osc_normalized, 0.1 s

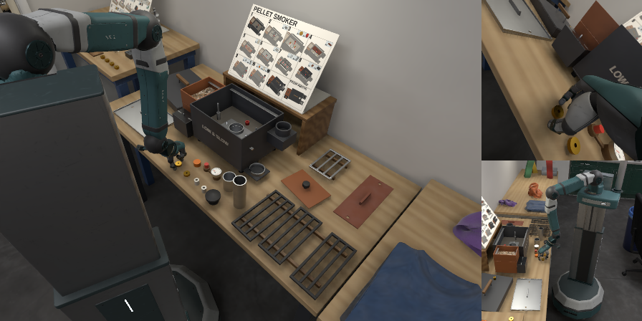R 331 -284 756, 0 0 -100, 66 -75 0, 23, tips 15 20 124, 16 74 125, 6 43 74. Base. Camera -582 -131 1658, 64 -30 -70, -42 -91 1

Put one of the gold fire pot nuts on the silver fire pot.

[0.000, 0.000, 0.000, 0.000, 0.000, 0.000, 0.64, 0.000, 0.000, 0.000, 0.000, 0.000, 0.000, 0.000, 0.000, 0.000, 0.000, 0.000, 0.000]
